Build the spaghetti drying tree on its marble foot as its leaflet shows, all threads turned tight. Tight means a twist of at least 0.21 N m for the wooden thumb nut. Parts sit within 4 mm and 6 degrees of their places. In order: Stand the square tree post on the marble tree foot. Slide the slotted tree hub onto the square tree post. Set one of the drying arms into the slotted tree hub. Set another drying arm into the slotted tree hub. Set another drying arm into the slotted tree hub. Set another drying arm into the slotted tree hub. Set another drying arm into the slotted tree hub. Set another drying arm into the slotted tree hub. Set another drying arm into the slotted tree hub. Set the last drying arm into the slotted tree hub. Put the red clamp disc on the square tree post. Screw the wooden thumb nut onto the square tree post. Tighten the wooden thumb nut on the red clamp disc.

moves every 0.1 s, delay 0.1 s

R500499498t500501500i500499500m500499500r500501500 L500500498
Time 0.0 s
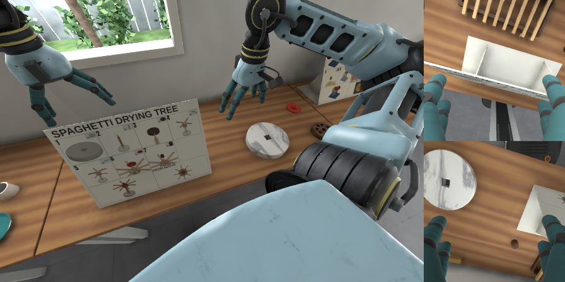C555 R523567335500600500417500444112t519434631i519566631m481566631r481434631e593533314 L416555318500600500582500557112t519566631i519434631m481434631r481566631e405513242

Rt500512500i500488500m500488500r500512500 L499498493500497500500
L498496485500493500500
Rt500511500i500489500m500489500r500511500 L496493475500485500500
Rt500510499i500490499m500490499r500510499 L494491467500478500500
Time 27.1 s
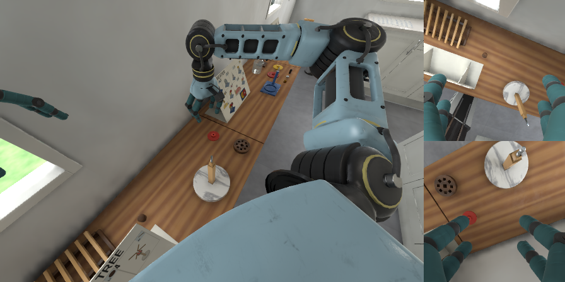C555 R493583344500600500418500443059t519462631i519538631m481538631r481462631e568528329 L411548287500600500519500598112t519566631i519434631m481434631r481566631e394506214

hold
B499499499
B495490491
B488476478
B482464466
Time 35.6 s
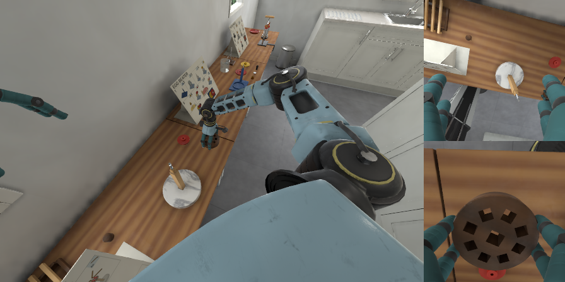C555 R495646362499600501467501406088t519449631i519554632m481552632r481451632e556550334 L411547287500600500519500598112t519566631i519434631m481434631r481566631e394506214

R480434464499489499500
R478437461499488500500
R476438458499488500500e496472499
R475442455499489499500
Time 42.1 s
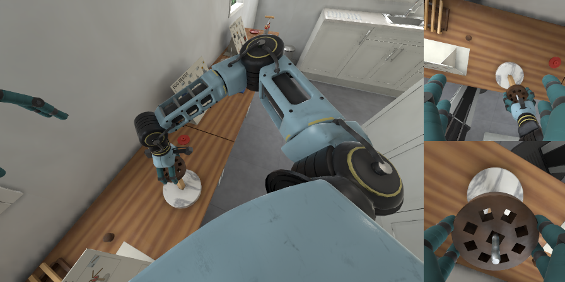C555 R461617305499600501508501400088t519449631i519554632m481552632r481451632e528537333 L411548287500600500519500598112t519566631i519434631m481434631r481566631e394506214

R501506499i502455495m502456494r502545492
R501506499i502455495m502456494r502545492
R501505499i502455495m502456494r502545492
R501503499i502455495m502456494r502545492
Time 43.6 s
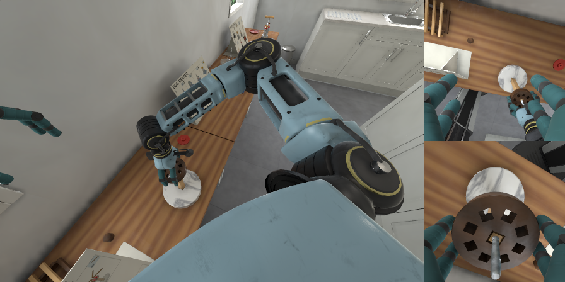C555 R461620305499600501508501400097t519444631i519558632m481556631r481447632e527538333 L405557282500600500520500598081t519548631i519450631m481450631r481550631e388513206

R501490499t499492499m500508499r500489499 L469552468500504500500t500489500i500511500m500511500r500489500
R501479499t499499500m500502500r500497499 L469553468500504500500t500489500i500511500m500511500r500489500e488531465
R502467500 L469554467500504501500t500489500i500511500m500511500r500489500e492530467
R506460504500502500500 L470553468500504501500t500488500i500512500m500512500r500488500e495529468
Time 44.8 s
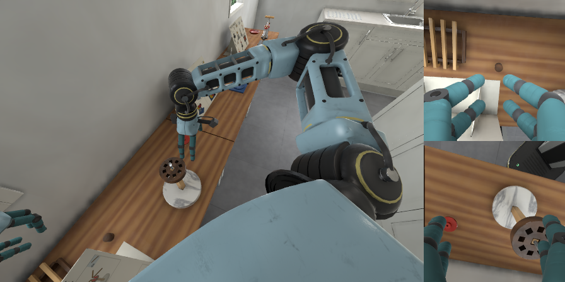C555 R485600328499600500479500402112t518434631i519567631m481566631r481434631e564532332 L374614249501600500535500594021t519518631i519481631m481481631r481519631e385544173

R554494549500521498500 L476556464500504501500
R553495549500521498500e540508484 L476556464500504501500
R553496548500520499500e533506484 L475556465500504501500
R552496547501519499500e529507485 L473554466500504501500e499506504
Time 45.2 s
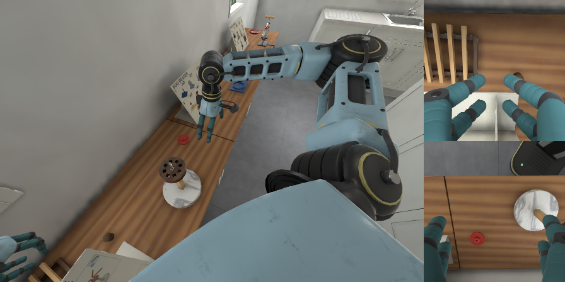C555 R503597345499600499455499411112t518434631i519567631m481566631r481434631e579535326 L365634237501600500540500592020t519518631i519482631m481482631r481518631e387548170

R548496543501516499500 L472549469500503501500e497507508
R543497539501514498500 L473543473500502501500e497509511
R537497533500511499500 L475533479501502502500
R531498528500508499500 L478525484
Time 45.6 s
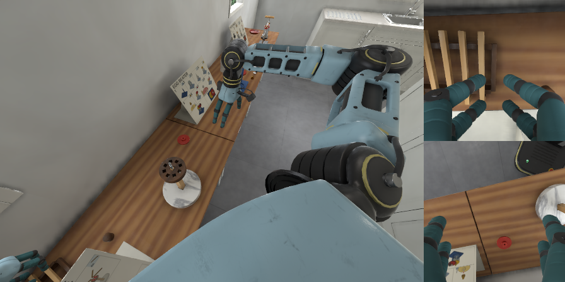C555 R518596360499600500439499420112t518434631i519567631m481566631r481434631e586538322 L356650226501600499543500590020t519518631i519482631m481482631r481518631e385550173

R521499518500505499500 L485514491
hold
hold
R502499500
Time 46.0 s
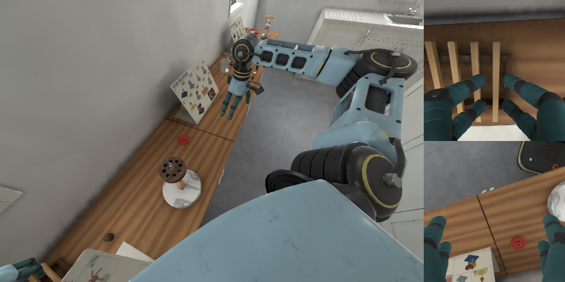C555 R525596366500600499435499424112t518434631i519567631m481566631r481434631e587538321 L351655223500600500544500590020t519518631i519482631m481482631r481518631e385551175

L500500500500500500500
hold
hold
L510504496
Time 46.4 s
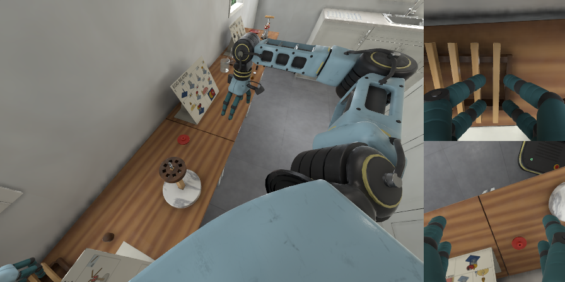C555 R525595366500600499435500424112t518434631i519567631m481566631r481434631e587538321 L351656223500600500544500590020t519518631i519482631m481482631r481518631e385551175

L519511493
L526523490
L527531489
L521535492
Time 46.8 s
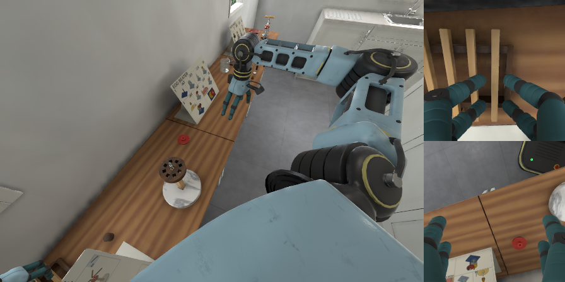C555 R525595366500600499435500424112t518434631i519567631m481566631r481434631e587538322 L358662221500600500544500590020t519518631i519482631m481482631r481518631e385552175

L513532495e497513514
L506521498
hold
hold
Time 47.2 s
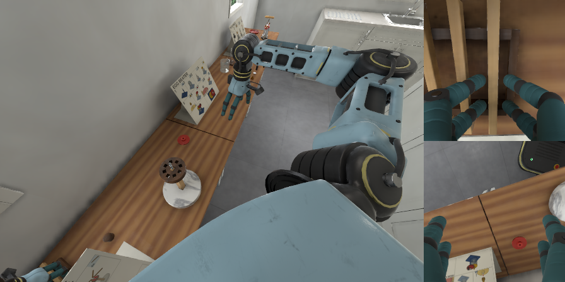C555 R525596366500600499435500424112t518434631i519567631m481566631r481434631e587539321 L361671219500600500544500590020t519518631i519482631m481482631r481518631e384556178

hold
hold
hold
hold
hold
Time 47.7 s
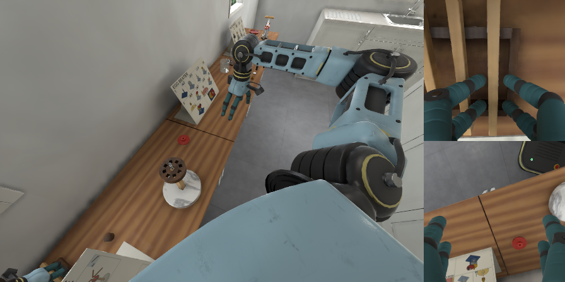C555 R525596366500600499435500424112t518434631i519567631m481566631r481434631e587539321 L361671219500600500544500590020t519518631i519482631m481482631r481518631e384556178

L501500500
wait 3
Lt500494500i500505500m500505500r500495500
hold
Lt500494500i500505500m500505500r500495500
Lt500494500i500505500m500505500r500495500
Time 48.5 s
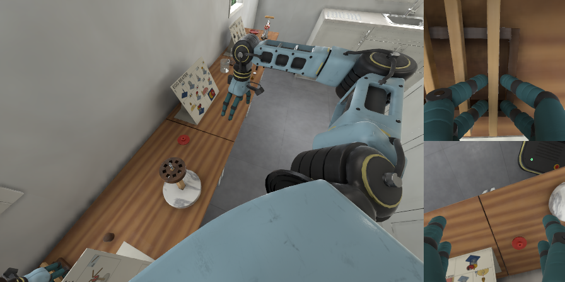C555 R525596366500600499435500424112t518434631i519567631m481566631r481434631e587539321 L361672219500600500544500590011t519513632i519486631m481486631r481514631e384556178

Lt500494500i500505500m500505500r500495500
Lt500499499i500500499m500501500r500498500
Lt500494497i500508497m500507497r500493497
Lt500490495i500516493m500515493r500486493
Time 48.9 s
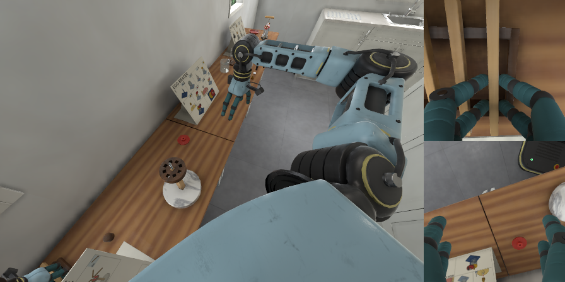C555 R525596366500600499435500424112t518434631i519567631m481566631r481434631e587539321 L361671219500600500544500590009t519511631i519486631m481487632r481512631e384556178

Lt500486493i500521490m500520490r500481490
Lt500487494r500482491
L501493500
L501483500
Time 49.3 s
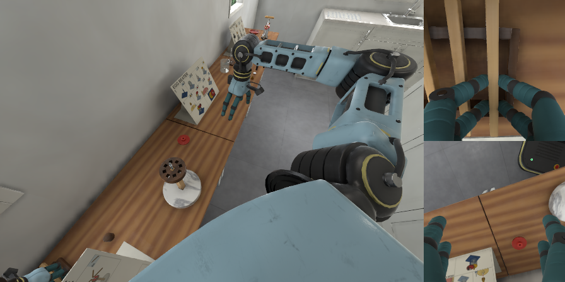C555 R525596366500600499435500424112t518434631i519567631m481566631r481434631e587539321 L361671219500600500544500590006t519510631i519488631m481488631r481511631e384556178

L501470501
L502459503
L505453515
L510452533
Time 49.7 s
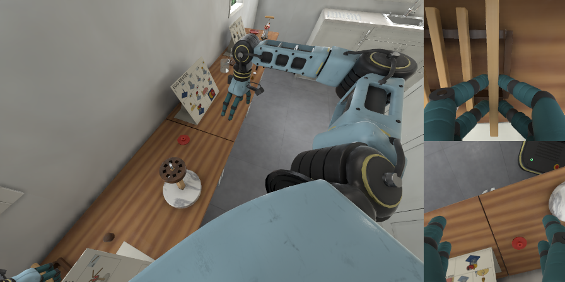C555 R525596366500600499435500424112t518434631i519567631m481566631r481434631e587539322 L362659221500600500544500590006t519510631i519488631m481488631r481511631e387552171

L514456550
L517460560500499499500
L519465565
L520467566
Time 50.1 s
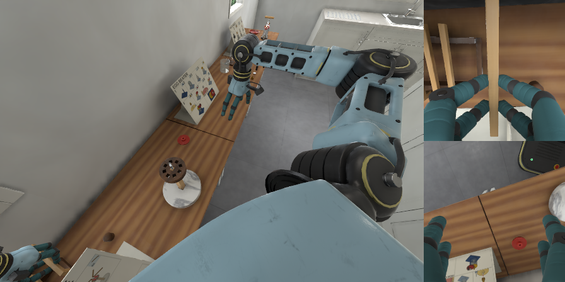C555 R525596366500600499435500424112t518434631i519567631m481566631r481434631e587538322 L367645240500600500543500590006t519510631i519488631m481488631r481511631e384551176

L521469566500499500500e487497546
L524469565e489496550
L527469564500499500500e492494552
L531469562e495492553
